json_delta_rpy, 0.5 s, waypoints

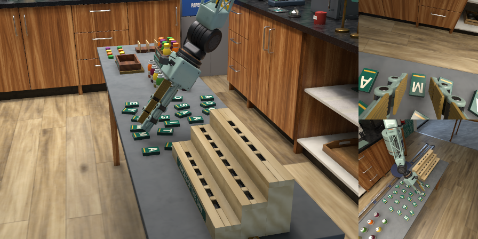R 838 -508 61, 60 3 -80, 6 -100 1, 47. Camera 1035 858 642, -20 -90 -39, -97 23 -2

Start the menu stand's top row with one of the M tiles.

{"arm": {"position": {"x": 1.4, "y": -2.6, "z": -29.9}, "rotation": {"roll": 0.4, "pitch": -0.9, "yaw": 0.0}}}
